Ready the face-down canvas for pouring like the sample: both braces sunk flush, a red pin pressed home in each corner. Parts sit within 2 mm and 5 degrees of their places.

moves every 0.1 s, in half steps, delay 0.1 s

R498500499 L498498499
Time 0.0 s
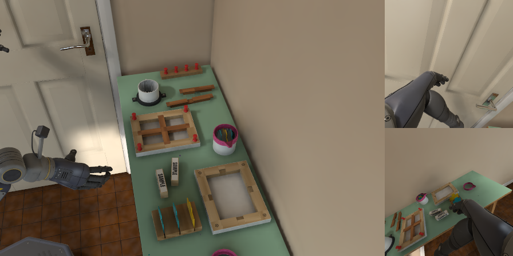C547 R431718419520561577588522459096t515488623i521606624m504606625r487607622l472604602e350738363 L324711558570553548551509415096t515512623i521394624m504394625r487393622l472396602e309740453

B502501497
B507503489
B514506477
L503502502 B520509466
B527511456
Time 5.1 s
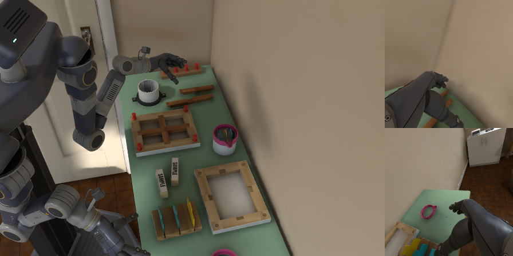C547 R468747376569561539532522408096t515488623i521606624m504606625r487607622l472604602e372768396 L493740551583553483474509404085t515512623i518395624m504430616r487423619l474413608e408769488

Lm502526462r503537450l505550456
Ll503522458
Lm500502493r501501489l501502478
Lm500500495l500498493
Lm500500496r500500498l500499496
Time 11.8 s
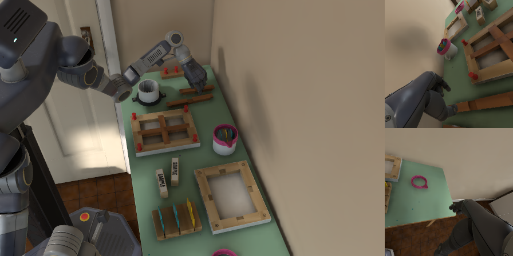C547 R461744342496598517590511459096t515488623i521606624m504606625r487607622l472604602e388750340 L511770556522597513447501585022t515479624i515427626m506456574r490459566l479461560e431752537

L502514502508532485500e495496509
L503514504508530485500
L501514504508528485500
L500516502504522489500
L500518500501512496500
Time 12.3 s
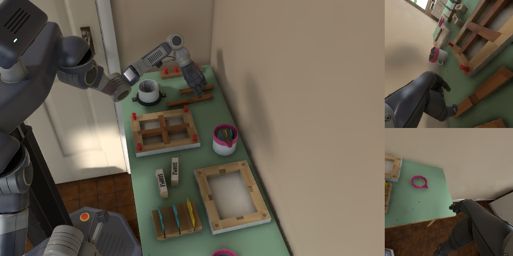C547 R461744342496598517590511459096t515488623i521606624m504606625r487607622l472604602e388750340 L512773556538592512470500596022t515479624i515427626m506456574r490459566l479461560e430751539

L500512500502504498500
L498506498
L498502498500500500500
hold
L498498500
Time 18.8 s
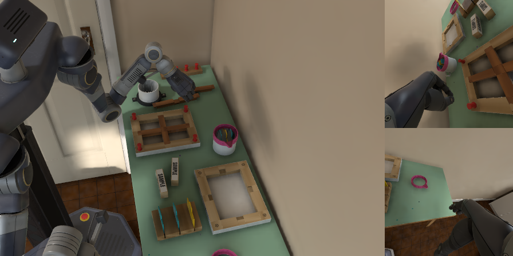C547 R460744342496598518590511459096t515488623i521606624m504606625r487607622l472604602e388750340 L500759532530591530438495579000t515458624i516445625m506456569r490459562l478460556e421763521

L483518570497520496500t500520500i498482500m500500502r500500502
L482532578497524496500i499488500m500500502r500500502l500500502
L480542580498528498500t500506500m500500502r500500502
L481548574498528498500m500500502
L484550565497524496500l501501501
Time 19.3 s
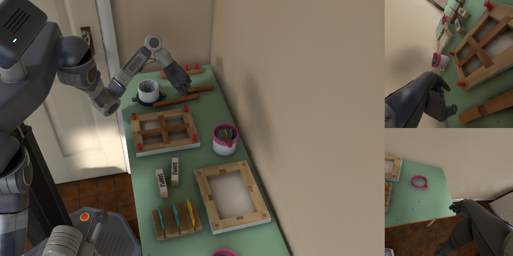C547 R460744342496598517590511459096t515488623i521606624m504606625r487607622l472604602e388750340 L496766551538590520457498590022t515479624i515427625m507456574r490459565l478460559e419761527

L489544544499518496500
L494534523t500499500i500501500
L495520507500504500500
L496510501
hold
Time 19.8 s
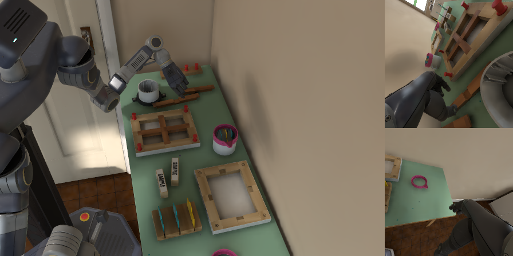C547 R460744342496598517590511459096t515488623i521606624m504606625r487607622l472604602e388750340 L494776559542590514468501595022t515479624i515428625m507456574r490459566l479461560e418759531

hold
hold
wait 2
L498512498
L496526499502498502500
L496532501
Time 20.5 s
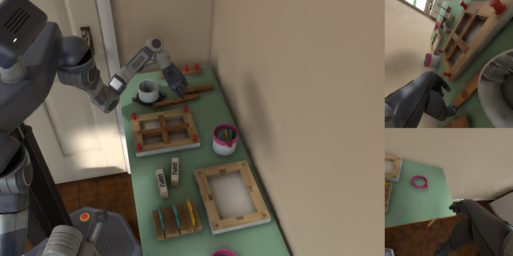C547 R460744342496598517590511459096t515488623i521606624m504606625r487607622l472604602e388750340 L494778559542590514468500595022t515478624i515428625m507456574r490459566l479461560e418759530

L496532501
L498528500
L498522500
L498514500
hold
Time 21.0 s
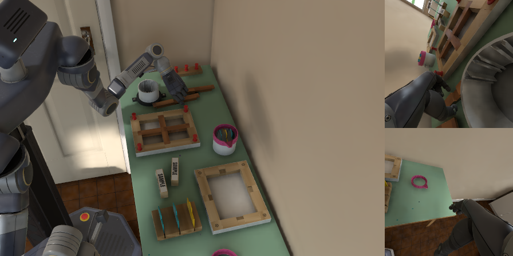C547 R460744342496598517590511459096t515488623i521606624m504606625r487607622l472604602e388750340 L494786559541590515467499594022t515478624i515428625m507456574r490459566l479461560e417761527

hold
Lt500496500i500505500
hold
Lt500496500i500505500
Lt500496500i500506500
Lt500496500
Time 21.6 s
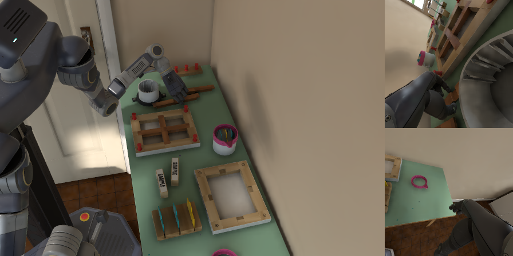C547 R460744342496598517590511459096t515488623i521606624m504606625r487607622l472604602e388750340 L494786559541590515467499594016t515475624i515432626m507456574r490459566l479461560e417761527

Lt500496500i500506500
Lt501500500i500502500
Lt501495499i501506498m500500499l500500499
Lt501490497i502511496m500500497r500500497l500500497
Lt501487496i502513496l501500497
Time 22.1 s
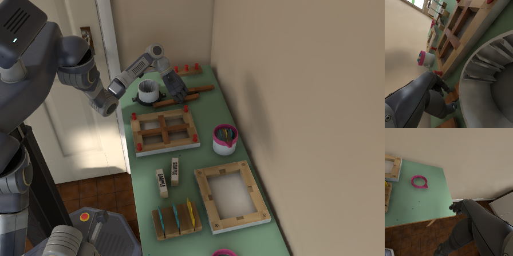C547 R460744342496598517590511459096t515488623i521606624m504606625r487607622l472604602e388750340 L494786559541590515467499594011t515473625i515437626m507456574r490459566l479461559e417761527

L498496498i502511496m500500497r500500497
L498480498t501487497i502512497m500500497r500500497l501499498
L499462494500498500500m500500497l500500498
L506444477502488500500t500487497m500500497r500500497l500500498e498500500
L517434455502478500500m500500497r500500497l500500498
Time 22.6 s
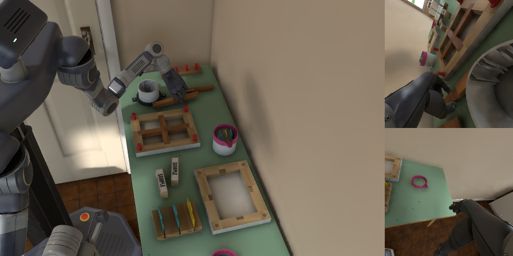C547 R460744342496598517590511459096t515488623i521606624m504606625r487607622l472604602e388750340 L494782558541590515466499594010t516471624i516437626m507456569r490459561l479460555e418761528

L524432435504472499500
L528434421504470501500t501488497m500500497r500499497l500499498
L532442410504468501500
L536450407504468501500i502513496m500500497l500499498
L536456405502468502500m500499498r499499499l500499499
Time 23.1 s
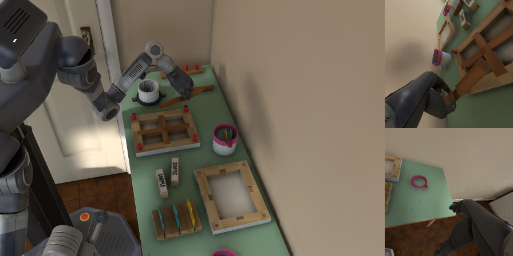C547 R460744342496598517590511459096t515488623i521606624m504606625r487607622l472604602e388750340 L501765541534589529443495582010t515471624i516437626m507456565r490459557l479460552e419763522

L535462403502468502500
L537468401502466502500
L539472401502466502500
L539476401502468502500
L539480399502468502500e583470499
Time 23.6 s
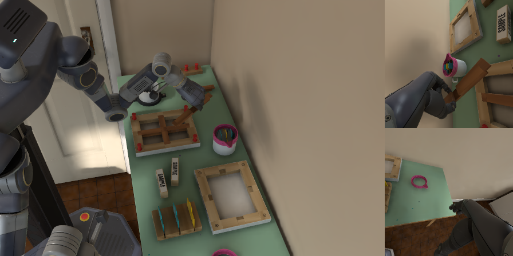C547 R460744342496598517590511459096t515488623i521606624m504606625r487607622l472604602e388750340 L511755514521589541421491561010t515471624i516437626m507455563r490458556l478459551e431762520

L539486399502468502500
L539490399502468502500
L539496399503468504500
L541500398503468504500t502488497r500499499
L541506398501468504500
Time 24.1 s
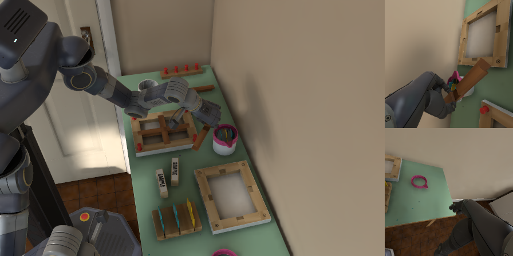C547 R460744342496598517590511459096t515488623i521606624m504606625r487607622l472604602e388750340 L522752486505588548407487534010t515471624i516437626m507455563r490458556l478459551e455752514

L539512399500468502500
L537520401500468502500
L538528405500468502500
L536540409501468504500
L535552415499470504500
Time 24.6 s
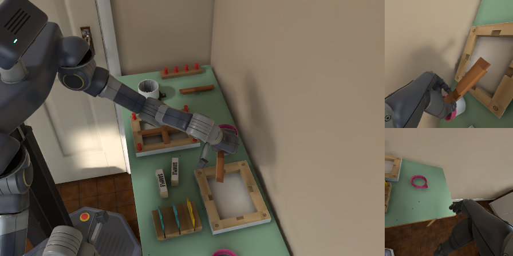C547 R460744342496598517590511459096t515488623i521606624m504606625r487607622l472604602e388750340 L533757456484586548402482500010t515471624i516437626m507455563r490457556l478459551e473737485

L530564431498470502500
L522570448498472502500
L513562470498482500500
L506548487498490500500
L502528500
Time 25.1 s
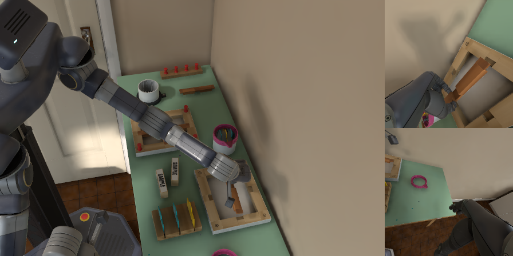C547 R460745342496598518590511459096t515488623i521606624m504606625r487607622l472604602e388750340 L539772440471585543405479477010t515471624i516437626m507455563r490457556l478459551e474729469

L500510502
L499504504
hold
hold
hold
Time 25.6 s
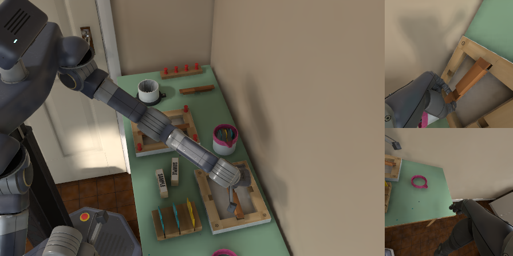C547 R460744342496598518590511459096t515488623i521606624m504606625r487607622l472604602e388750340 L540777440470586542405479476010t515471624i516437626m507455563r490457556l478459551e473728467

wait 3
L499498504t503488497i501513496
hold
L497498505
hold
hold
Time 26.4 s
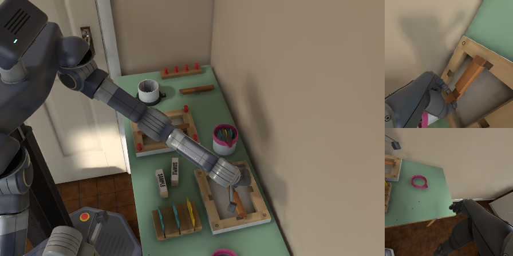C547 R460744342496598518590511459096t515488623i521606624m504606625r487607622l472604602e388750340 L540777440470586542405479476010t517472624i515438626m507455563r490457556l478459551e473729468

Lt500488497
hold
hold
hold
hold
L497504507496506501500t499488497
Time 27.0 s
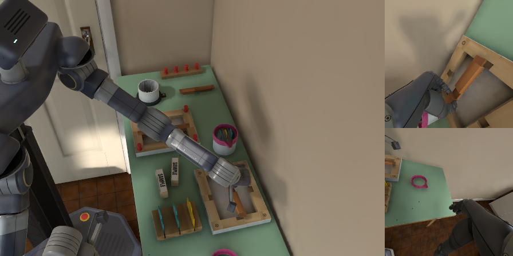C547 R460744342496598518590511459096t515488623i521606624m504606625r487607622l472604602e388750340 L540777440470586542405479476010t517471624i515438626m507455563r490457556l478459551e473729468

L495510509494512501500
L495514509496510503500
L497514505
L498512500
L498506500
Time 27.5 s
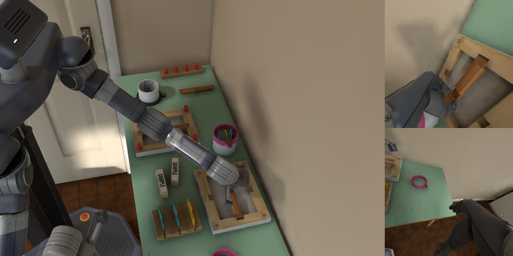C547 R460744342496598517590511459096t515488623i521606624m504606625r487607622l472604602e388750340 L539780441472586542404477482010t516471624i515438626m507455563r490457556l478459551e472732471

L498500500
L500500498
L500504498495500497500
L498506502491500497500
L497508505489500498500
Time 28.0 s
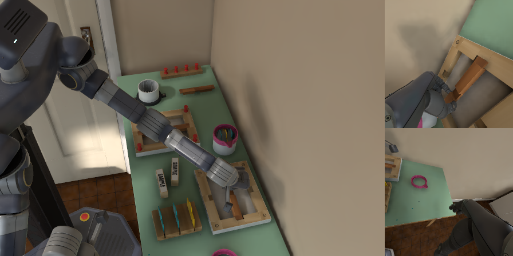C547 R460744342496598518590511459096t515488623i521606624m504606625r487607622l472604602e388750340 L539781440473588540404478483010t516471624i515438626m507455563r490457556l478459551e472733470

L497506505491500497500e501508518
L497504505
L499502504498500500500
L501502504498500500500
L503502504500500498500
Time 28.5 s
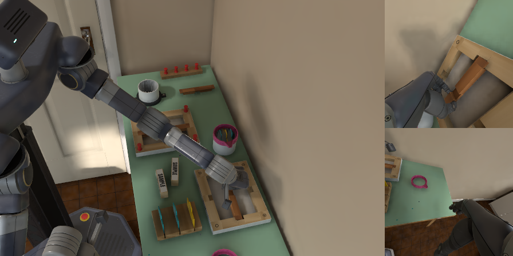C547 R460744342496598518590511459096t515488623i521606624m504606625r487607622l472604602e388750340 L539783440474590535404478484010t516472624i515438626m507455563r490457556l478459551e472735474

L501502504502500489500
L496504503505500479500
L494506503506500473500
L492508503506500475500
L494510503504500485500
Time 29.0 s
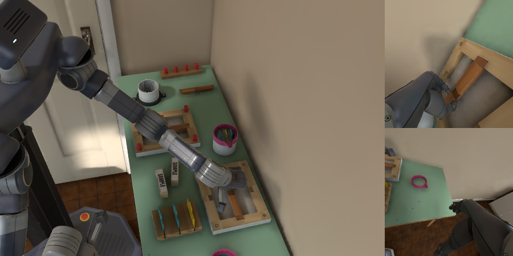C547 R460744342496598518590511459096t515488623i521606624m504606625r487607622l472604602e388750340 L540783440490592539401497483010t516472624i515438626m507455563r490457556l478459551e468741477

L496512503
hold
hold
hold
L497492505
L497478505
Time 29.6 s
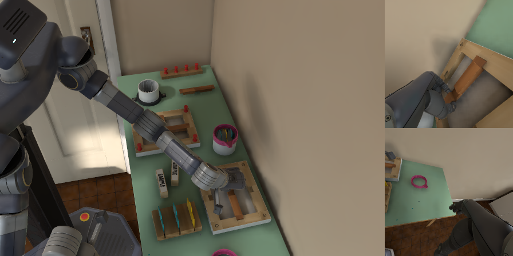C547 R460744342496598518590511459096t515488623i521606624m504606625r487607622l472604602e388750340 L540783440492591540401499483010t515472624i515438626m507455563r490457556l478459551e468741477

L499472504501500506500
L499474504502498512500
L501476504501498520500
L501480504502500526500
L500486502502500524500
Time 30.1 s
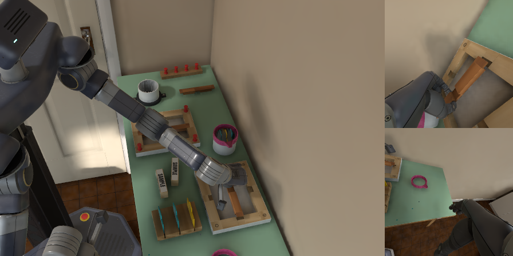C547 R460744342496598518590511459096t515488623i521606624m504606625r487607622l472604602e388750340 L539778441483590540402490482010t515472624i515438626m507455563r490457556l478459551e471737475

L498494502501500516500
hold
L498500502500500502500
L498500502
hold
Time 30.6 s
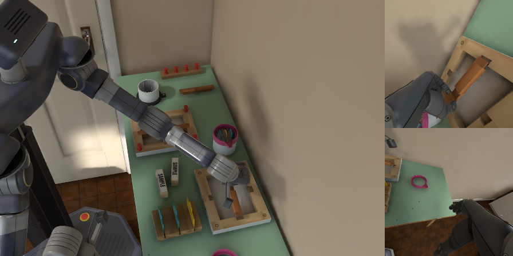C547 R460744342496598518590511459096t515488623i521606624m504606625r487607622l472604602e388750340 L539776441472586542404477482010t515472624i515438626m507455563r490457556l478459551e473731471

hold
hold
Lt500487497
hold
hold
L496508503497496496500
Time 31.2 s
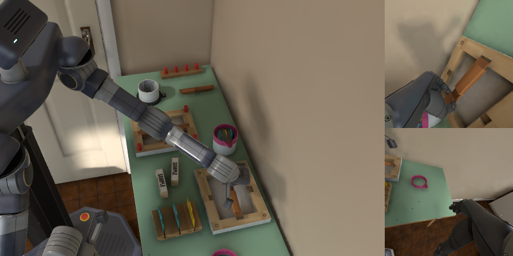C547 R460744342496598518590511459096t515488623i521606624m504606625r487607622l472604602e388750340 L539776441472586542404477482010t515472624i515438626m507455563r490457556l478459551e473731471

L496516503497492494500
L496518503497494496500
L498514500
L498510500
L498506500
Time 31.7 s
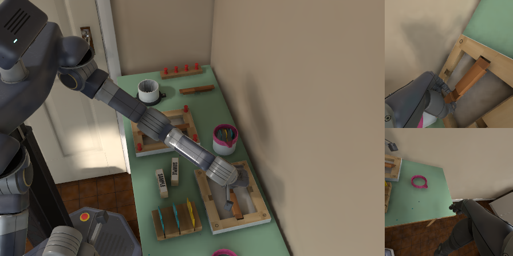C547 R460744342496598518590511459096t515488623i521606624m504606625r487607622l472604602e388750340 L539780441472588539404479479010t514472624i515438626m507455563r490457556l478459551e472733472

L500502500
L500500498
L498502500496500499500
L498506502491500497500
L499508504491500497500
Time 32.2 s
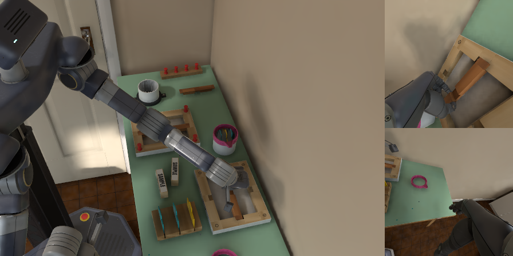C547 R460744342496598518590511459096t515488623i521606624m504606625r487607622l472604602e388750340 L539782440473589537404480479010t514472624i515438626m507455563r490457556l478459551e472733471

L497506505491500497500
L496504503
L498502502
L501500504
L503500504500500498500
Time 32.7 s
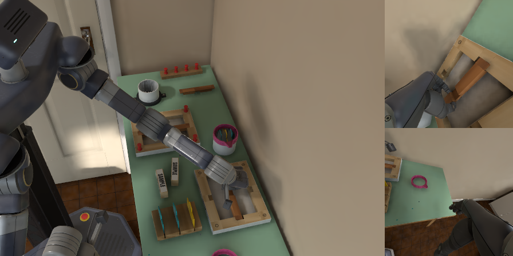C547 R460744342496598518590511459096t515488623i521606624m504606625r487607622l472604602e388750340 L539783440474591533404480480010t514472624i515438626m507455563r490457556l478459551e471736474

L501502504502500489500
L496502503505500479500
L494504503506500473500
L494506503506500475500
L494506503504500485500
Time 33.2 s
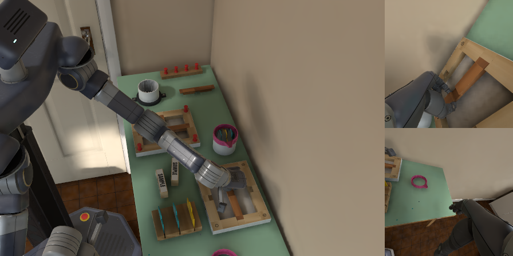C547 R460744342496598518590511459096t515488623i521606624m504606625r487607622l472604602e388750340 L539784440489592537402496480011t515472625i515438626m507455563r490457556l478459551e468740476

L498504502
hold
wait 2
L498498502t501491497i501509497
Lt500497499i500503499
Lt500501500i500499500
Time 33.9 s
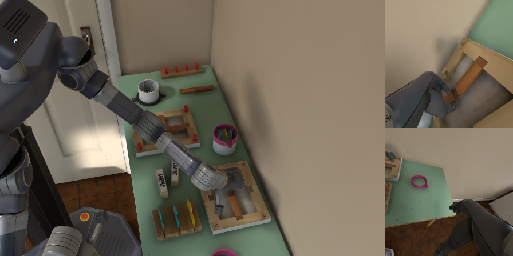C547 R460744342496598518590511459096t515488623i521606624m504606625r487607622l472604602e388750340 L539784440493592538402501479011t515472624i515438626m507455563r490457556l478459551e467742477

Lt500502500i500498500
Lt500503500i500497500
Lt500504500i500496500
Lt500508500i500490500m500502503r500500503l500501502
Lt500505500m500501506r500501504l501502505
Lm499500507r500502507l500501504
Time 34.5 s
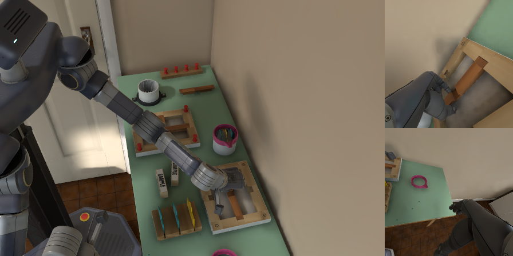C547 R460744342496598518590511459096t515488623i521606624m504606625r487607622l472604602e388750340 L539784440493592538402501479019t515478624i515431626m507455564r490457556l478459552e467742477

Lm499500506r500501504
L498496502m500500505r500499503l500500502
L498478502m500500502r500500502
L499458504500502500500t501498500i500502500m500500503r500501504l501501504
L495440521500510500500t501494499i500506499m500500501r500501502l501501502
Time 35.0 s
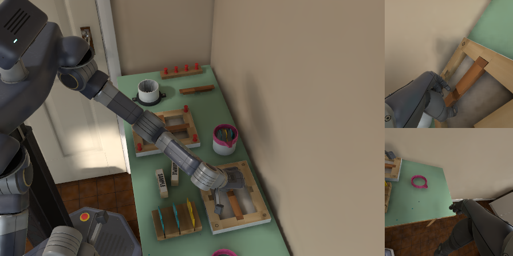C547 R460744342496598518590511459096t515488623i521606624m504606625r487607622l472604602e388750340 L539783440493592538402501480025t514481624i515425626m506456573r490458563l478460557e467742477

L490430540502520500500t501499500i500501500m500500501r500501502l501500502e506506550
L488432563506526501500i500501500
L486438579506530501500t500502500i500499500
L482448590506532501500
L480456594506532501500
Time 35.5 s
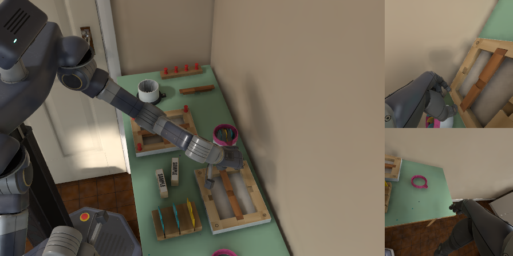C547 R460744342496598518590511459096t515488623i521606624m504606625r487607622l472604602e388750340 L538765453500591541400501499022t515479624i515428625m506456574r490460566l479461560e467745491

L481466598506530499500
L482474602506530499500
L482482604506532499500e450524569
L482486604506532499500e443522564
L480492604506530499500e437522552
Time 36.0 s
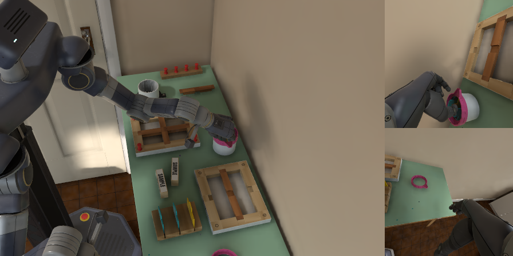C547 R460744342496598518590511459096t515488623i521606624m504606625r487607622l472604602e388750340 L533757480514589544404501529022t515479624i515428625m506456574r490460566l479461560e455753512

L480494606506530499500e436520545
L480498606506532497500e437518538
L480502606506532497500e440514532
L480506606506530497500e447508527
L480508606506530497500
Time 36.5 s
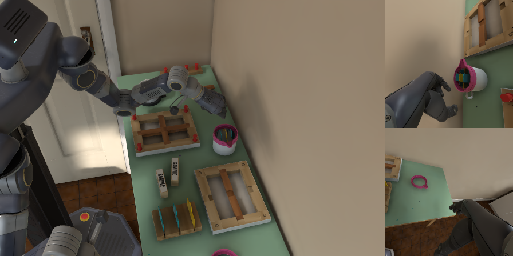C547 R460744342496598518590511459096t515488623i521606624m504606625r487607622l472604602e388750340 L529756509529586542417501556022t515479624i515428625m506456574r490460566l479461560e437758524

L480510606504532497500
L482512604504532497500
L482516604506532497500
L480518604505532495500
L480520604503532495500
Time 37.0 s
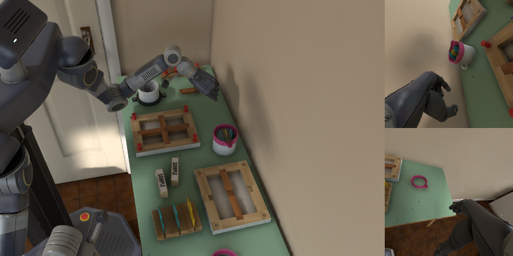C547 R460744342496598517590511459096t515488623i521606624m504606625r487607622l472604602e388750340 L525759538543584534437500578022t515479624i515428625m506456574r490460566l479461560e427758531

L482524602503532495500
L482528602503532495500
L481532600503530495500
L482538592503530495500
L485542581503528495500
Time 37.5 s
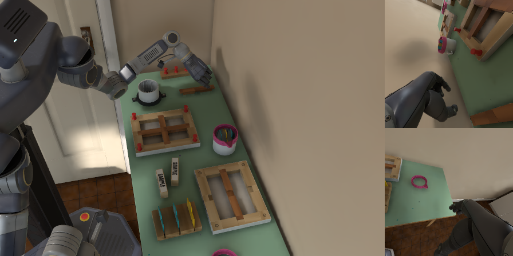C547 R460744342496598517590511459096t515488623i521606624m504606625r487607622l472604602e388750340 L520766566555581521463501593022t515479624i515428625m506456574r490460566l479461560e427750542

L490540554501518496500e515464530
L494534527502508498500
L495522509502504500500
hold
L498500498
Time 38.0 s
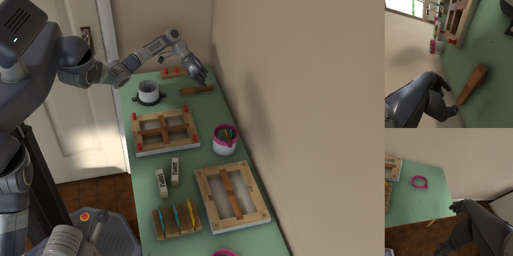C547 R460744342496598517590511459096t515488623i521606624m504606625r487607622l472604602e388750340 L518776579561578513478501598022t515479624i515428625m506456574r490460566l479461560e430742548

hold
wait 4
L498498498
L497498496
hold
hold
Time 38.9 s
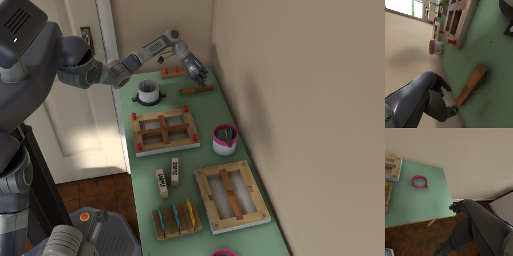C547 R460744342496598517590511459096t515488623i521606624m504606625r487607622l472604602e388750340 L518776578560579513478500598022t515479624i515428625m506456574r490460566l479461560e430743548

hold
L500512498
L502526498
L502532500500500502500
L500532500
L498528498
